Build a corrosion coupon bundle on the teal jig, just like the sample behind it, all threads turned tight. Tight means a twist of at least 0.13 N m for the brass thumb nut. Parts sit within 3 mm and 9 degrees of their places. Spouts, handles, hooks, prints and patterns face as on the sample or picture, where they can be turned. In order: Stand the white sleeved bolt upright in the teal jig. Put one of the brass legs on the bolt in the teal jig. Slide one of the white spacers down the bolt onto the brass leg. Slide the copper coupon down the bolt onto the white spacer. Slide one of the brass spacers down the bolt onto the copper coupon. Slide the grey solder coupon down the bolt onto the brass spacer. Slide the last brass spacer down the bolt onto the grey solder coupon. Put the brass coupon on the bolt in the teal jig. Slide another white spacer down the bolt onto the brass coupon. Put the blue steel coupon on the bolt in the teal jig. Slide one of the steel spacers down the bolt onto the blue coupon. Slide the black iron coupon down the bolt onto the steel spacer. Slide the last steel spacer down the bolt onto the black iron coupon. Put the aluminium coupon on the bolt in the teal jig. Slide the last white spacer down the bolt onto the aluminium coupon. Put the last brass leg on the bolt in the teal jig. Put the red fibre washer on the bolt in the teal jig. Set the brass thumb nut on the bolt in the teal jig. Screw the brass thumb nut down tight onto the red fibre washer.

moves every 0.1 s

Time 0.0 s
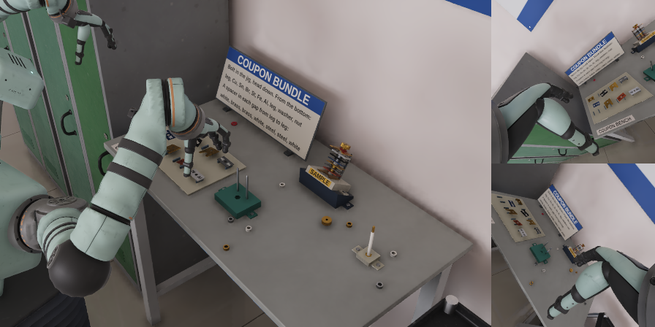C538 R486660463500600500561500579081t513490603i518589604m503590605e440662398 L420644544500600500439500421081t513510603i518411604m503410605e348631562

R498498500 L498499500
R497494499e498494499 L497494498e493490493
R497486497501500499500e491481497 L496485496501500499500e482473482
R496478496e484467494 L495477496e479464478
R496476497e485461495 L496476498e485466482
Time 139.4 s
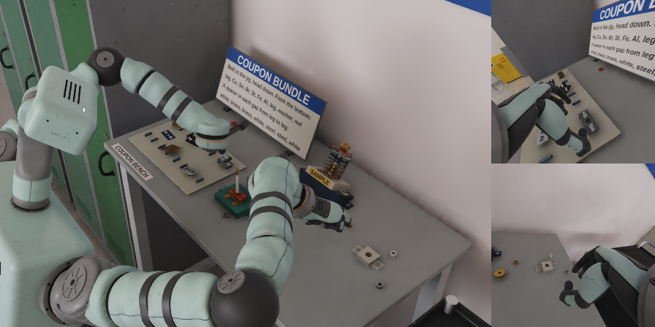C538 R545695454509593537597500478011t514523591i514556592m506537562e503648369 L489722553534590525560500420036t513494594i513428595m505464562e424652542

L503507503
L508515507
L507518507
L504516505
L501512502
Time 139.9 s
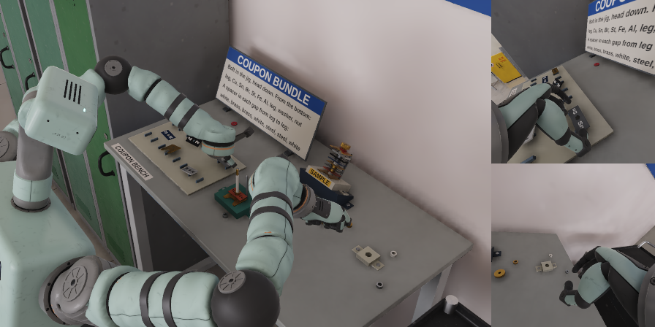C538 R545695454508593537597500478011t514523591i514556592m506537562e503648369 L492730555534591525560500420036t513494594i512428595m505464562e428658542

L499508501
hold
hold
hold
Lt500495497i500505497
hold
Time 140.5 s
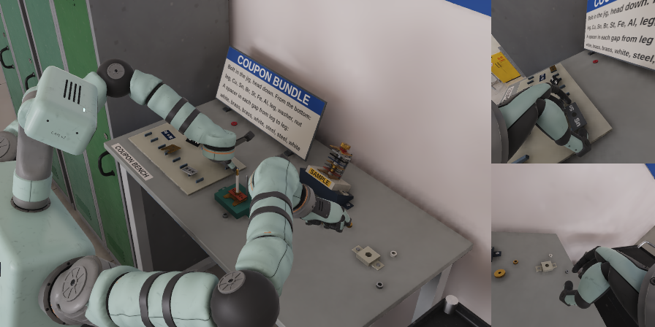C538 R545695454509593537597500478011t514523591i514556592m506537562e503648369 L492732555534590526560500420034t513493593i513429594m505464562e428659542

Lt500495497
Lt500496499i500503499
Lt501495500i501505500
L499499500
Lt500499500i500502500
Lt499496499i500504499m500500498
Lm500500497
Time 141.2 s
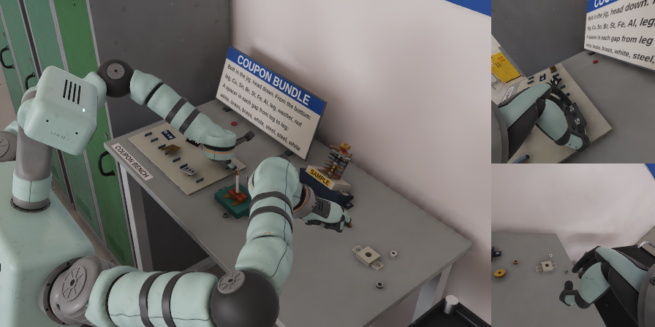C538 R545695454509593537597500478011t514523591i514556592m506537562e503648369 L492732555534590526560500420027t513488591i513434592m505464560e428659542

Lt500495499
Lt500494499i501505499m500500497
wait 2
L498495500m500500497
L498490500
L499483498
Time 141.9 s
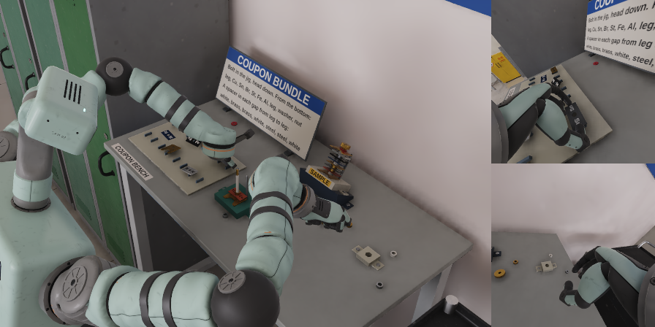C538 R545695454508593537598500478011t514523591i514556592m506537562e503648369 L492730555534590526560500420026t513487591i513434592m505464555e428658542

L499477493m500500498
L501471480
L502467467500499500500
L503466459m500499499
L503466456
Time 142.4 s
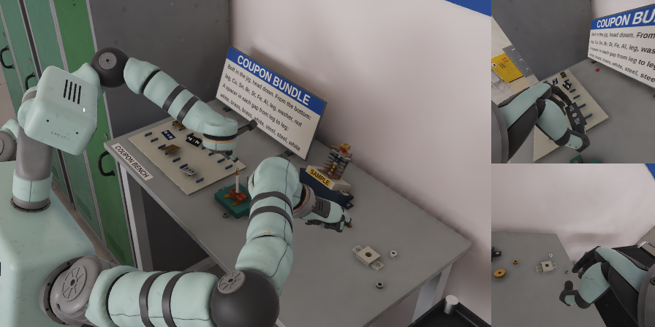C538 R545695454509593537597500478011t514523591i514556592m506537562e503648369 L494713540534590526561500421027t513487591i513434592m505463554e429648534

L503467456
L503469456499500500500
L503479458
L503491462
L502502472
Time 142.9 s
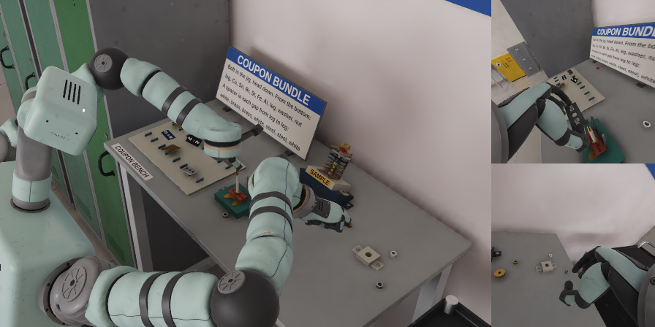C538 R545695454509593537597500478011t514523591i514556592m506537562e503648369 L496703517534591526561500421027t513487591i513434592m505463553e433641519

L501508484
L500506493
hold
hold
hold
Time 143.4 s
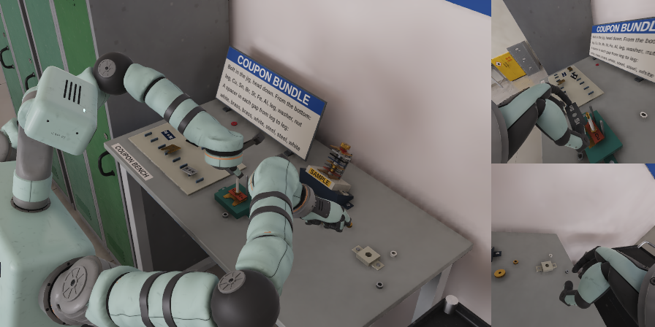C538 R545695454509593537598500478011t514523591i514556592m506537562e503648369 L497705514534591525561499421027t513487591i513434592m505463553e435642516

L504500505e505508502
L509503509
L508504508
L505504506500500500500
L502504503
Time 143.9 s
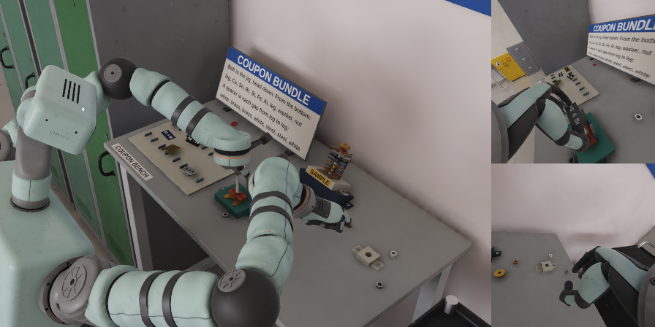C538 R545695454508593537597500478011t514523591i514556592m506537562e503648370 L501708518533591525561500421027t513487591i513434592m505463553e437645517

L499504501500500500500
L498505500
L498506500
L499507500
L499508500
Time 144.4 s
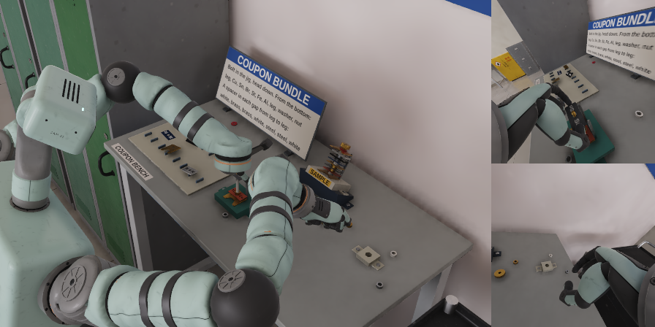C538 R545695454509593537597500478011t514523591i514556592m506537562e503648369 L501712518533591525561500421027t513487591i513434592m505463553e438648517

L498510500
L498512500
L498515500
L498518500
L498518500
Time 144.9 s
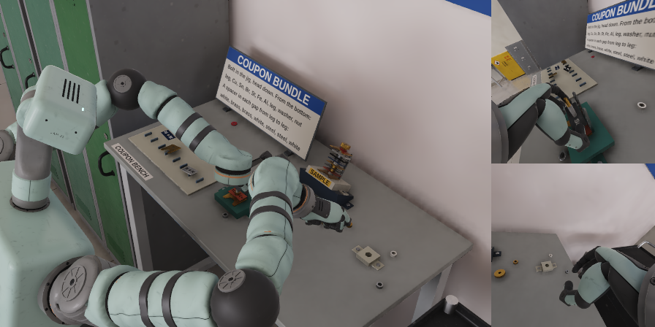C538 R545695454509593537597500478011t514523591i514556592m506537562e503648369 L501721517533591525561500421027t513487591i513434592m505463553e440653518

L499514500
L499510500
L498506500
L498502500
hold
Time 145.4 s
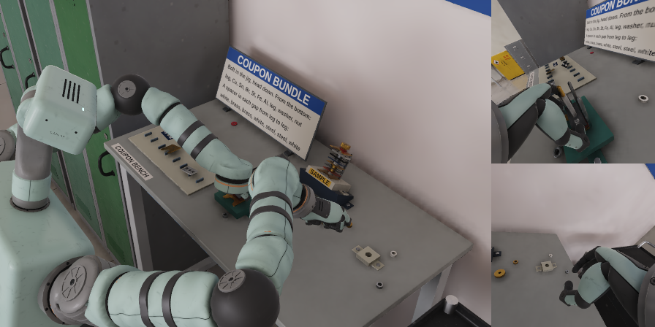C538 R545695454509593537597500478011t514523591i514556592m506537562e503648369 L501726517533591525561500421027t513487591i513434592m505463553e441656518

hold
Lt501496499i500504499
Lt500499500i500501500
Lt500501500i500499500
Lt499502500
Lt499502500i500497500
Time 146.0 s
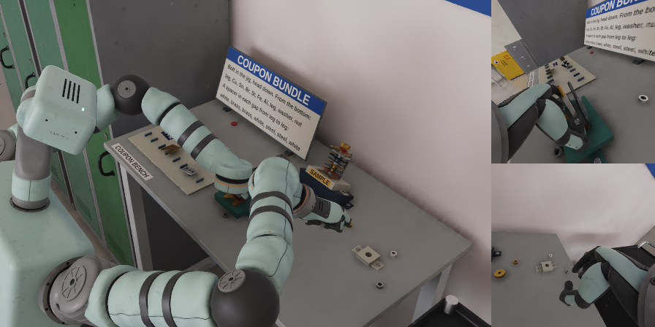C538 R545695454508593537597500478011t514523591i514556592m506537562e503648369 L501726517533591525561500421028t513488591i513433592m505463553e441656518

Lt500505503i500495503m500501503
Lm500500505
Lt500504502m500500505
Lm500500505
Lm500500504
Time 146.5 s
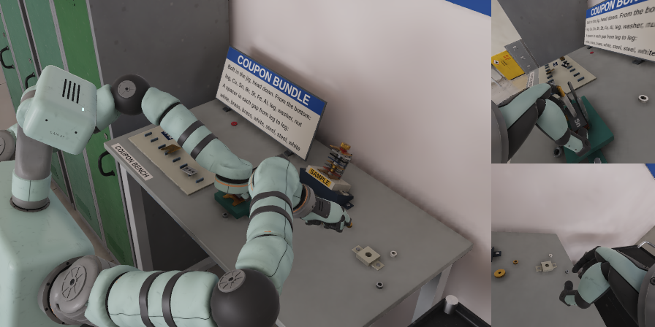C538 R545695454509593537597500478011t514523591i514556592m506537562e503648369 L501726517533591525561500421035t513493594i513428595m505463559e441656518

L498497500m500500503
Li499500500m500500502
L499497501
L499497501
hold
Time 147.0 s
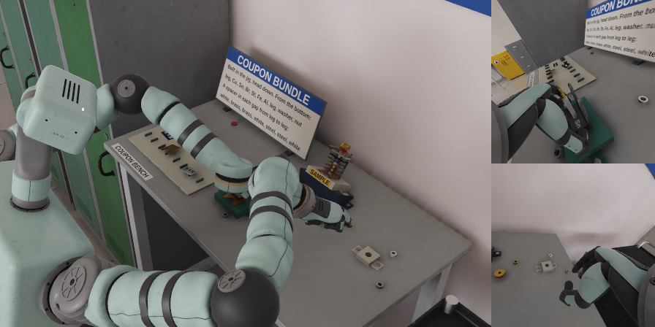C538 R545695454509593537597500478011t514523591i514556592m506537562e503648369 L501725518533591525561500421036t513494593i512428595m505463562e441656518

hold
L497493498
R499499501 L494487497
R502505508501503500500 L491478495500502500500
R506512517501507500500 L488470496500504500500
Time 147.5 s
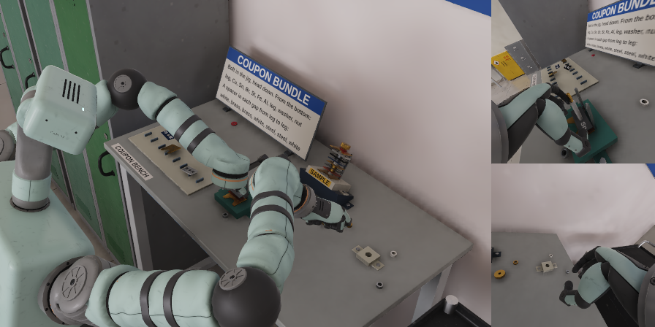C538 R546696455509592537597500476011t514523591i514556592m506537562e504647371 L499720516534591525560500420036t513494593i512428595m505463562e439652519

R511519528501511499500 L480469509499508500500
R515525536501513499500 L472472523499512501500e469477534
R517529540501514499500 L469478535500513501500
R517530540502515499500 L469485541500512501500
R517528539502516499500 L468487542500512502500
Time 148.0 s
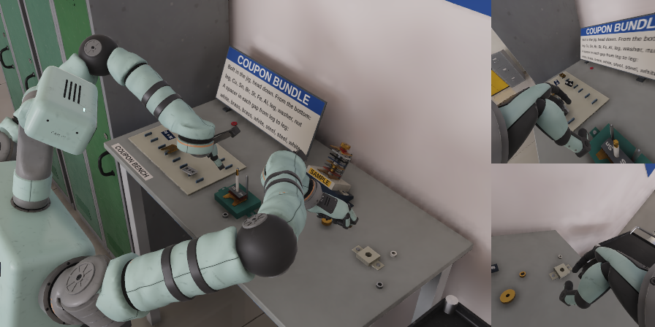C538 R555711474518592535588500453011t514523591i514556592m506537562e512649399 L486707529538591517542499409036t513494593i512428595m505463562e421639535

R517528537502515499500 L468488542500512502500
R515525534502513498500 L469488542500512501500
R513521529501512498500 L469488543500512501500
R509516521501509499500 L468488543500511501500
R505510514501506499500 L469488542500511501500
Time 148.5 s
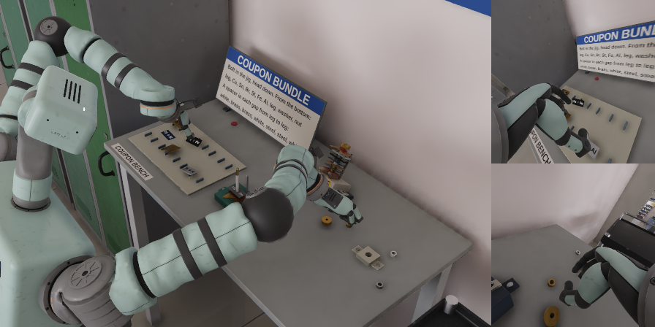C538 R563724491527591531575500434011t514523591i514556592m506537562e512660425 L469701552539592507520499402036t513494593i512428595m505463562e391638553

R502504506 L470488541500512501500
L470488540500511501500
R500498499 L473489536501510501500
L477491532501509501500
L483492524500506500500
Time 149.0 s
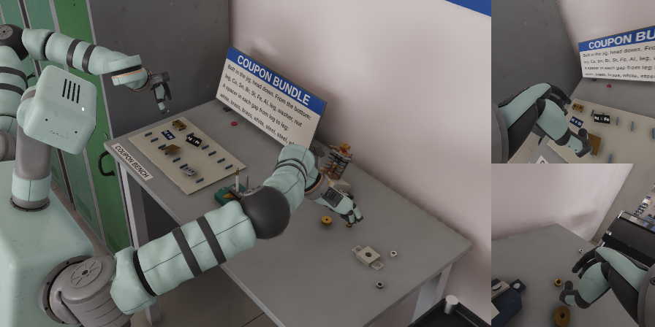C538 R564725493529591531573500432011t514523591i514556592m506537562e512662428 L454696573538593499499500400036t513494593i512428595m505463562e363646560

L489494515500504500500
L494496506
hold
hold
hold
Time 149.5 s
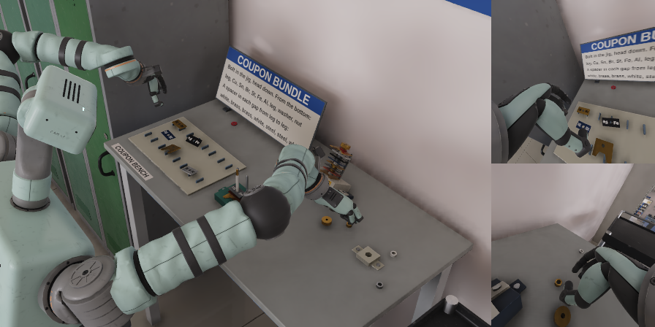C538 R564726493529591531574500432011t514523591i514556592m506537562e512662428 L451695578538593498495499400036t513494593i512428595m505463562e358649560

hold
hold
R500498498 L500498498
R500498497 L501498498
R500499497
hold
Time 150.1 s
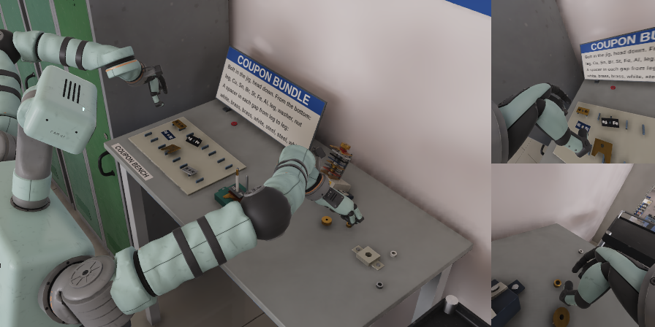C538 R565726492529591531574500432011t514523591i514556592m506537562e512662428 L451695577538593498495499400036t513494593i512428595m505463562e358649560

hold
hold
R503507503
R507516507
R507519507
R504517504
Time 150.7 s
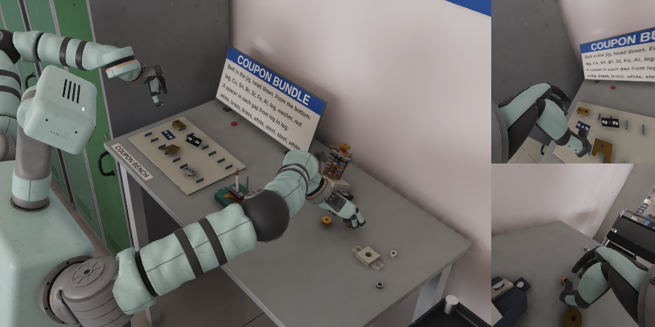C538 R567732495529591531573500432011t514523591i514556592m506537562e512667432 L451695577538593498495499400036t513494593i512428595m505463562e358649560

R502512501
R500507499
R499503499
hold
hold
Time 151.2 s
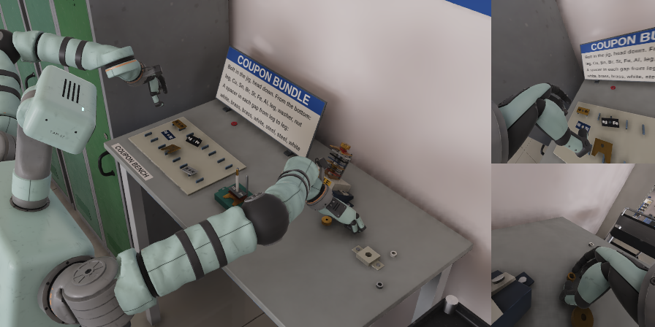C538 R568736496529591531574500432011t514523591i514556592m506537562e512670433 L451695577538593498495499400036t513494593i512428595m505463562e358649560

hold
Rt501505500i501495500
hold
Rt500504500
Ri500495500
Rt499497500i500499500
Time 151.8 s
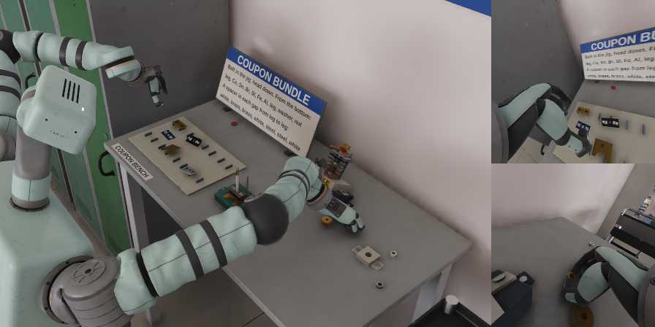C538 R567736496529591531574500432005t515527591i515551592m506537562e512670433 L451695577538593498495499400036t513494593i512428595m505463562e358649560

Rt499500499i500497499m500500499
Rt500501498i501498498m500500497
Rt500504499i500497499
Rm500500497
Rt500503500m500500497
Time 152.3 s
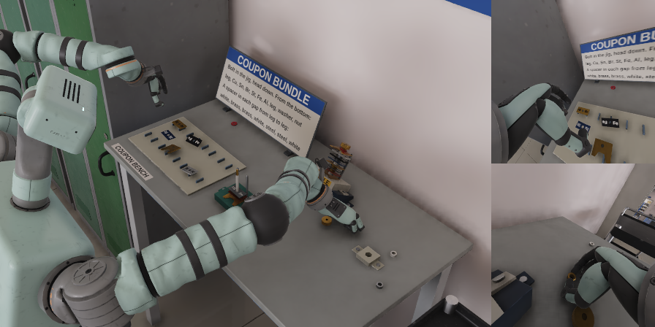C538 R568736496529591531574500432004t515527590i515550591m506537559e512670433 L451695577538593498495499400036t513494593i512428595m505463562e358649560

Rt500503499i500497499
Ri501496499m500500497
hold
R499497498m500500498
R500494498
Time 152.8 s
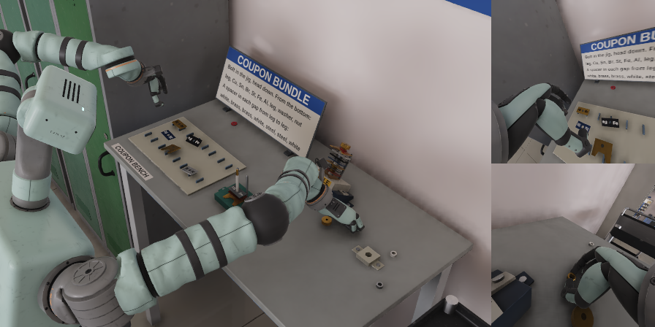C538 R567736496529591531574500432004t515527590i516549592m506537555e512670433 L451695577538593498495499400036t513494593i512428595m505463562e358649560

R499488499t501502500i500498499
R498482499m500500501
R489478501500501500500 L499498498
R474477505500503500500m500500502
R463476509500503500500
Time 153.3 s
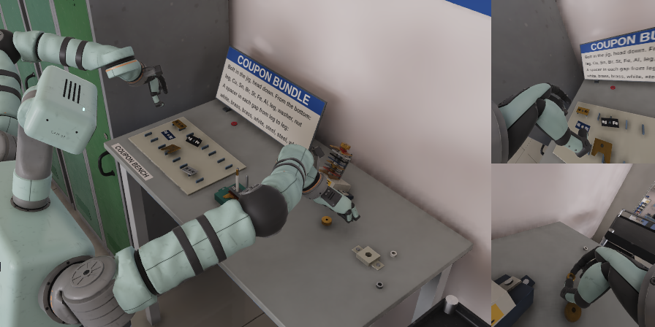C538 R562727497529590531572500431004t515526590i515549592m506537556e510663433 L451695577538593498495499400036t513494593i512428595m505463562e358649560

R457476511500503500500
R455477511500503500500
R455477511500503501500t500504499i500497499
R455477511500504501500m500500499
R454478511499504500500t500505498i501496498
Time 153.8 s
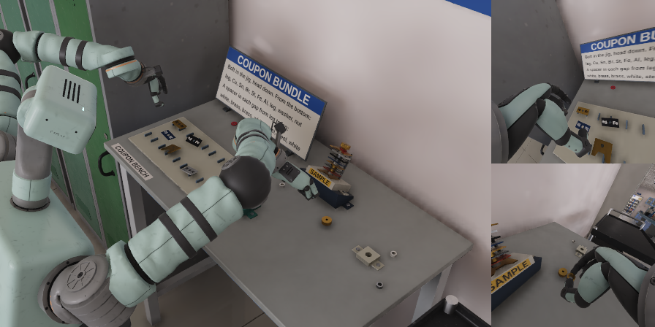C538 R539715504531590529568500427004t515527591i515549592m506537557e503651438 L451695577538593498495499400036t513494593i512428595m505463562e358649560

R453479511499503500500i501495498m500500498
R453481512500503501500
R453484512500504501500
R452489512500503501500
R454494511500503500500
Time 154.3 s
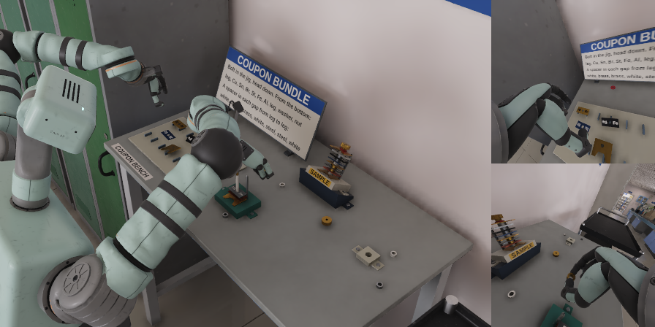C538 R513706511533591527563500423004t515527590i515549592m506537555e490644448 L451695577538593498495499400036t513494593i512428595m505463562e358649560

R460497509500503500500
R468499507
R477500505500501501500t501502499i501496498
R486499502i501497498m500500501
Ri500497498
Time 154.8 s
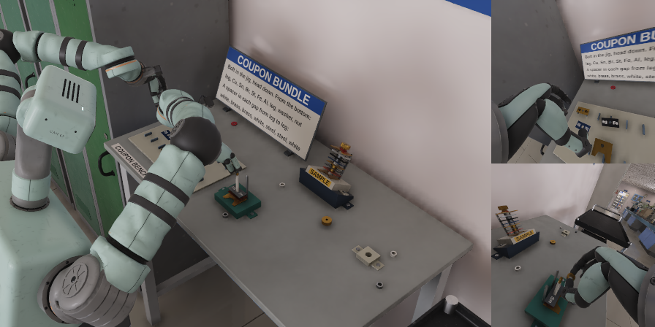C538 R497706515534591526561500421004t515527590i516549592m506537555e482643454 L451695577538593498495499400036t513494593i512428595m505463562e358648560

Rt500503499m500500502
hold
R500499499
R503500500499501499500
R509502503498501497500
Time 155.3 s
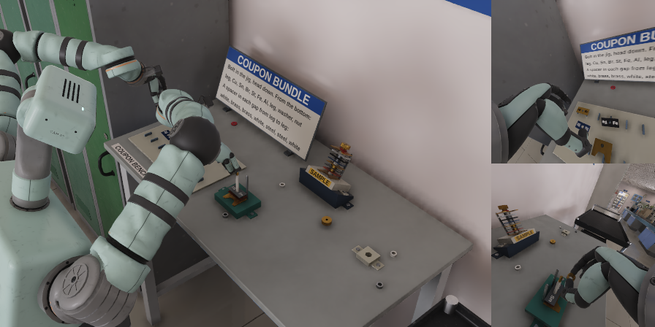C538 R498706515534591525560499420004t515526590i515549592m506537557e481644455 L451695577538593498495499400036t513494593i512428595m505463562e358648560

R510504504498500497500
R506505502499500498500
R503505500
R501505499
R500506498
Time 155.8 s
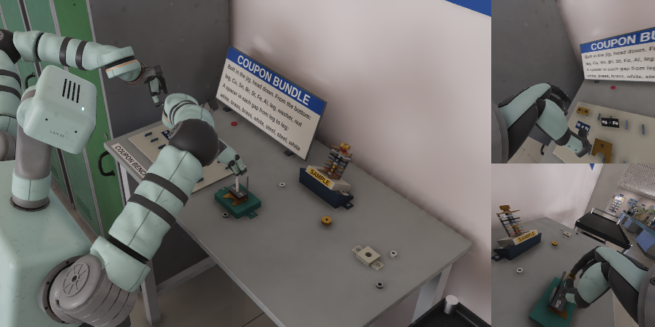C538 R501710517537590523560496420004t515526590i515549592m506537557e481647457 L451695577538593498495499400036t513494593i512428595m505463562e358648560

R499507498
R499508499
R500509499
R500512499
R500517498
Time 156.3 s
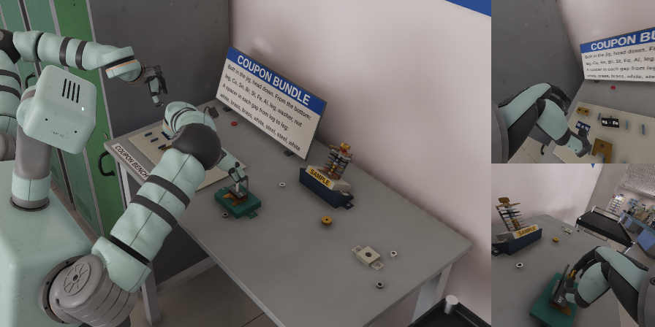C538 R501716517537590523560496420004t515526590i515549592m506537557e482650459 L451695577538593498495499400036t513494593i512428595m505463562e358648560

R500519498
R500519498
R500515499
R500510499
R499504498
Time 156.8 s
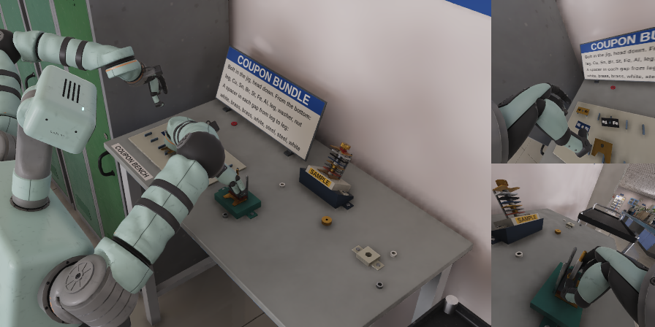C538 R501725517537590523560496420004t515526590i515549592m506537557e483656461 L451695577538593498495499400036t513494593i512428595m505463562e358649560

hold
R500499498
hold
hold
hold
Rt500502499i500498499
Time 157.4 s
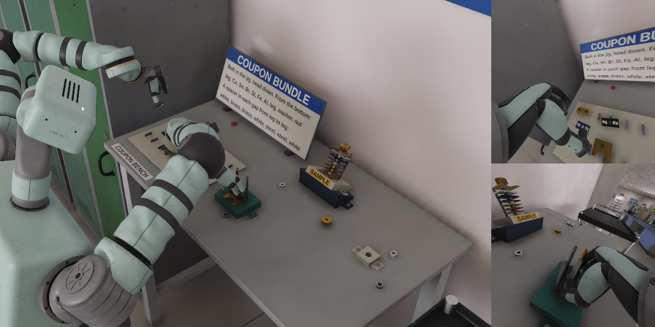C538 R501726517537590523560496420004t515526590i515549592m506537557e483656461 L451695577538593498495499400036t513494593i512428595m505463562e358648560

Rt500501500i500499500
Rt500499500i500501500
Rt500498500i500501500
Rt500498500i500502500
Rt500497500i500503500
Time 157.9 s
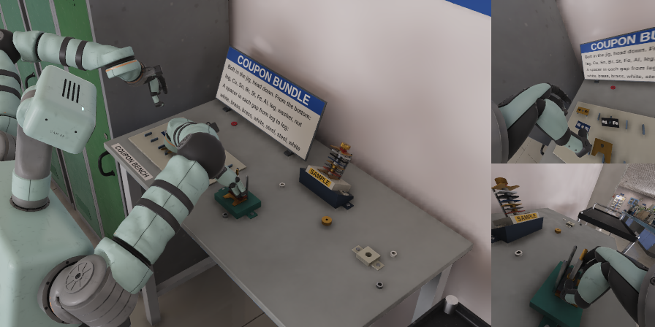C538 R501726517537590523560496420007t515525590i515551592m506537557e483656461 L451695577538593498495499400036t513494593i512428595m505463562e358648560

Rt499495501i499504500
Rt499495500
hold
hold
Rt500499500
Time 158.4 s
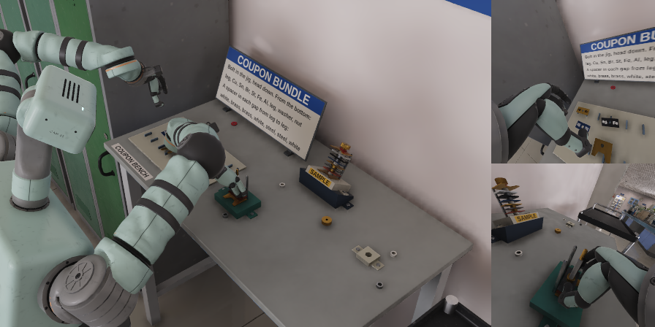C538 R501726517537590523560496420013t514520590i515554592m506537557e483656461 L451695577538593498495499400036t513494593i512428595m505463562e358649560

hold
hold
Rt500500501
Ri500501500
Ri500501499
hold
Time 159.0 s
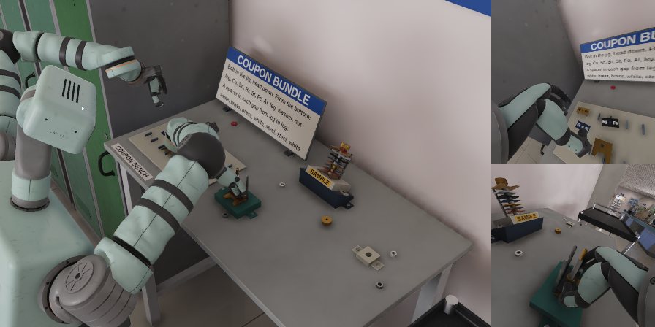C538 R501726517537590523560496420013t514520591i515555591m506537557e483656461 L451695577538593498495499400036t513494593i512428595m505463562e358648560

hold
Rt500502500i500501500m499500506
R500498499t500502499i500499500m499500505 L500499499
R498494498t500504498i501496499m500500502 L500505504500495500500
R496488496t500504499m500500497 L500512510500489499500
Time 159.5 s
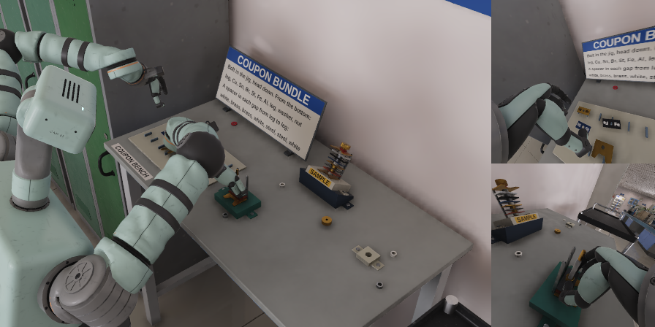C538 R500724516537590523560496420010t515523590i515553591m505537561e483656461 L451697579538592500501499400036t513494593i512428595m505463562e359648560

R493478493500498500500t500501501i500501501m500500501 L501518514500485499500
R492470489500495500500t500499501i499503501 L502521516501483499500
R502468478500492501500 L502522516501483499500
R514471467500489502500e525475461 L501522516501482499500
R525478461499487502500e532481452 L502522516501482499500
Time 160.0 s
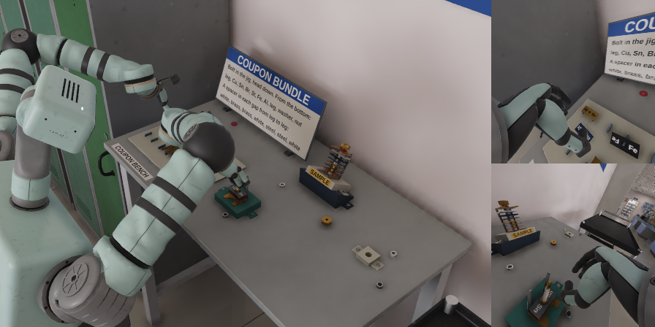C538 R502710506532590528571497430011t514523590i514555591m505537562e488642448 L452710589538592512533499405036t513494593i512428595m505463562e370649562

R531484459499487501500 L502522517501482499500
R533487459499488501500 L502522517501483498500
R533487459499489501500 L501520516501484498500
R532487459499489501500 L501515512501487499500
R532487458499489501500 L501510508501491500500
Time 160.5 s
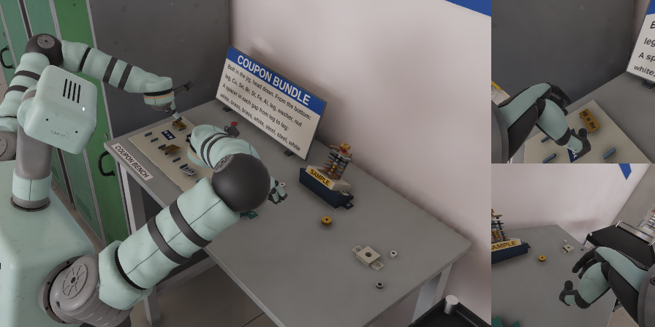C538 R520703484522591534586498449011t515523590i514556591m505537562e502636417 L453721599535591524558499419036t513494593i512428595m505463562e382653563

R533487458499488501500 L500505503501495500500
R533488459499488501500 L499500500
R532488460499489501500
R531488460499489501500
R529488464499490501500
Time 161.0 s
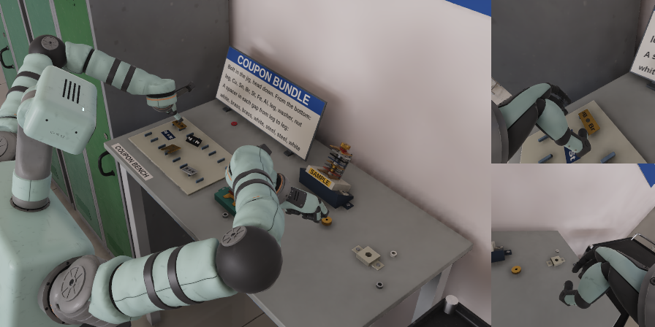C538 R538697462512592536595500469011t515523590i514556591m505537562e505642383 L453722599534591525560500420036t513494593i512428595m505463562e384654564

R525490470500492500500
R518493478500494500500
R511494485499496500500
R505496492499498500500
R501498497500499500500
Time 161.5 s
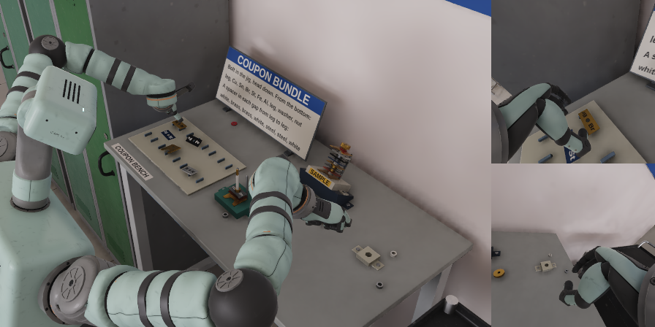C538 R545695453508593537597500478011t515523590i514556591m505537562e503648369 L453722599534591525560500420036t513494593i512428595m505463562e384654564

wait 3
R498498500
hold
hold
R499499500
hold
L499499500
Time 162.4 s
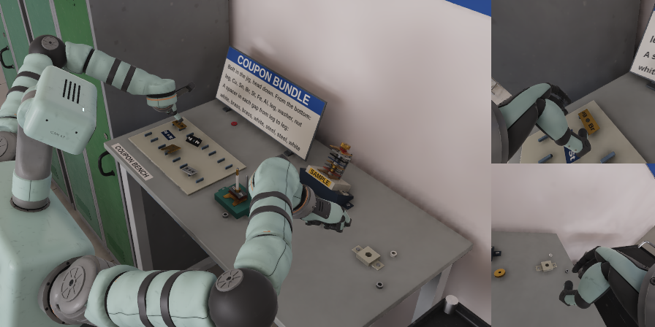C538 R545695454508593537598500478011t515523590i514556591m505537562e503648369 L453722599534591525560500420036t513494593i512428595m505463562e384654564

L499500501
L503507504
L508514506
L508517506e517508500
L504516504e513507500
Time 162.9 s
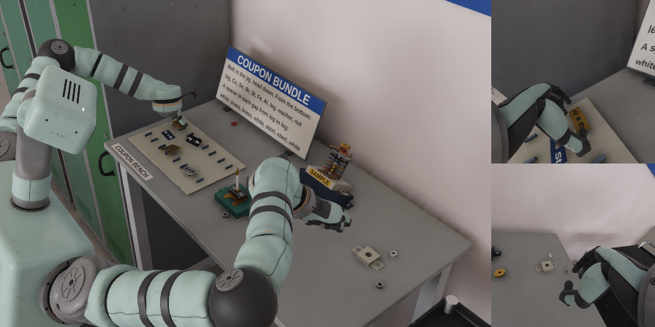C538 R545695454508593537598500478011t515523590i514556591m505537562e503648369 L456729602534591525560500420036t513494593i512428595m505463562e389657564

L501512501e509508501
L500508500e507509502
hold
hold
L498499499
